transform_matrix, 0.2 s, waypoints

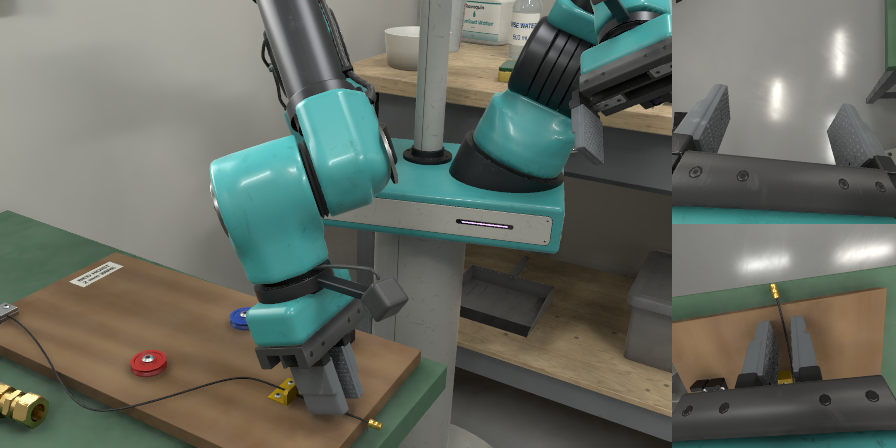R 690 34 37, 9 35 -93, 97 -25 0, 16. L 484 276 245, 78 8 -62, -33 -79 -52, 94. Camera 1178 178 428, -88 -26 -41, -28 96 0
right matrix: 0.232 0.968 0.093 0.690 0.904 -0.250 0.348 0.034 0.360 0.003 -0.933 0.037; gripper: 0.016
left matrix: 0.533 -0.327 0.781 0.484 -0.607 -0.791 0.083 0.276 0.590 -0.518 -0.619 0.245; gripper: 0.094

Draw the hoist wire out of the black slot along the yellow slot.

right matrix: 0.233 0.968 0.093 0.690 0.903 -0.251 0.348 0.031 0.360 0.003 -0.933 0.053; gripper: 0.056
